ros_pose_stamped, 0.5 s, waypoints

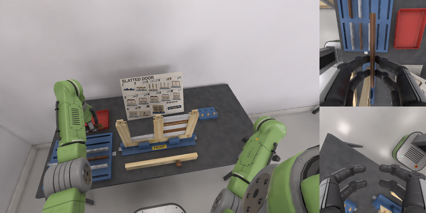R 300 -462 919, -5 -11 -99, -58 82 -6, 25, tips 18 -20 131, 18 20 131, -18 20 130, -18 -20 131. L 542 264 983, -1 0 -100, 100 1 -1, 4, tips 18 9 146, 18 -11 146, -18 -10 146, -18 10 146. Base. Head -9 52. Camera 108 -11 1634, 61 -9 -78, -15 -99 0
right_pose: {position: {x: 0.3003, y: -0.4623, z: 0.9185}, orientation: {x: 0.300, y: -0.952, z: 0.043, w: 0.042}}
right_gripper: {position: 0.0247}
right_thumb: {thumb_x: 0.0184, thumb_y: -0.0203, thumb_z: 0.1307}
right_index: {index_x: 0.0184, index_y: 0.0204, index_z: 0.1306}
right_middle: {middle_x: -0.0184, middle_y: 0.0200, middle_z: 0.1305}
right_ring: {ring_x: -0.0184, ring_y: -0.0201, ring_z: 0.1305}
left_pose: {position: {x: 0.5418, y: 0.2645, z: 0.9827}, orientation: {x: -0.702, y: -0.712, z: 0.005, w: 0.004}}
left_gripper: {position: 0.0042}
left_thumb: {thumb_x: 0.0184, thumb_y: 0.0092, thumb_z: 0.1461}
left_index: {index_x: 0.0184, index_y: -0.0109, index_z: 0.1461}
left_middle: {middle_x: -0.0184, middle_y: -0.0102, middle_z: 0.1464}
left_ring: {ring_x: -0.0184, ring_y: 0.0099, ring_z: 0.1462}
base: {forward: 0.0000, left: 0.0000, turn_left: 0.000}
head: {pan: -0.150, tilt: 0.900}

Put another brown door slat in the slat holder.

right_pose: {position: {x: 0.2999, y: -0.4624, z: 0.9186}, orientation: {x: 0.300, y: -0.952, z: 0.042, w: 0.041}}
right_gripper: {position: 0.0246}
right_thumb: {thumb_x: 0.0184, thumb_y: -0.0205, thumb_z: 0.1302}
right_index: {index_x: 0.0184, index_y: 0.0203, index_z: 0.1306}
right_middle: {middle_x: -0.0184, middle_y: 0.0193, middle_z: 0.1305}
right_ring: {ring_x: -0.0184, ring_y: -0.0203, ring_z: 0.1306}
left_pose: {position: {x: 0.5662, y: 0.2924, z: 0.8175}, orientation: {x: -0.705, y: -0.709, z: -0.003, w: 0.001}}
left_gripper: {position: 0.0000}
left_thumb: {thumb_x: 0.0184, thumb_y: -0.0058, thumb_z: 0.1379}
left_index: {index_x: 0.0184, index_y: 0.0112, index_z: 0.1349}
left_middle: {middle_x: -0.0184, middle_y: 0.0124, middle_z: 0.1344}
left_ring: {ring_x: -0.0184, ring_y: -0.0122, ring_z: 0.1352}
base: {forward: -0.0001, left: -0.0002, turn_left: 0.000}
